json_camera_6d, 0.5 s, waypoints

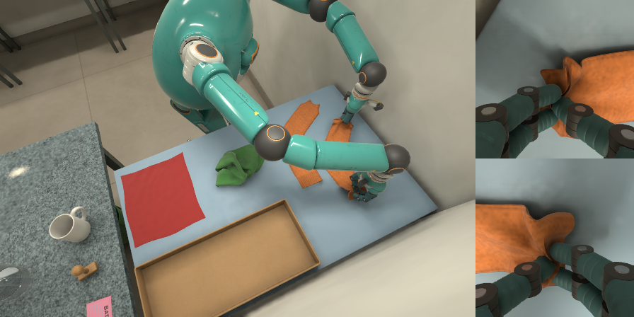R 401 111 803, 7 47 88, 43 78 -45, 0, tips 0 -8 145, 12 4 147, -12 4 147. L 418 -153 932, 7 41 91, -50 80 -33, 0, tips 0 7 145, 12 -3 147, -12 -4 147. Base. Camera 833, -5 -45 -89
{"right": {"position": [0.401, 0.111, 0.803], "rotation": [0.900, -0.410, 0.146, 0.429, 0.781, -0.453], "gripper": 0.000, "thumb": [0.000, -0.008, 0.145], "index": [0.012, 0.004, 0.147], "middle": [-0.012, 0.004, 0.147]}, "left": {"position": [0.418, -0.153, 0.932], "rotation": [0.866, 0.429, -0.259, -0.496, 0.803, -0.329], "gripper": 0.000, "thumb": [0.000, 0.007, 0.145], "index": [0.012, -0.003, 0.147], "middle": [-0.012, -0.004, 0.147]}, "base": [0.000, 0.000, 0.000]}

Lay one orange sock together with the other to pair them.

{"right": {"position": [0.365, 0.066, 0.751], "rotation": [0.918, -0.374, 0.130, 0.386, 0.770, -0.508], "gripper": 0.000, "thumb": [0.000, 0.007, 0.138], "index": [0.012, -0.009, 0.140], "middle": [-0.012, -0.008, 0.141]}, "left": {"position": [0.389, -0.196, 0.882], "rotation": [0.850, 0.451, -0.271, -0.512, 0.829, -0.224], "gripper": 0.000, "thumb": [0.000, -0.009, 0.138], "index": [0.012, 0.010, 0.141], "middle": [-0.012, 0.010, 0.141]}, "base": [0.000, 0.000, 0.000]}
